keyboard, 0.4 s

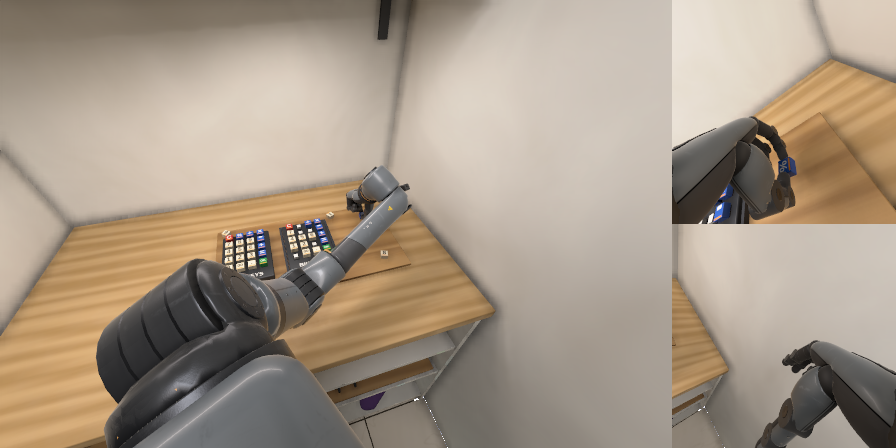R 340 200 133, 0 100 0, 77 0 64, 96, tips 17 -13 122, 29 106 123, 6 107 125, -18 107 121. L 82 553 658, 0 100 -1, 41 -1 -91, 6, tips 16 -30 107, 25 -61 109, 6 -44 69, -13 -40 61. Base. Head 50 42. Camera 607, 0 67 75, 100 0 0

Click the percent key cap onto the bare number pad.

L> a92 r7 s12 e40 x6 thumb 0 1 1 index 0 -2 1 middle 0 0 -3 ring 0 -1 -1
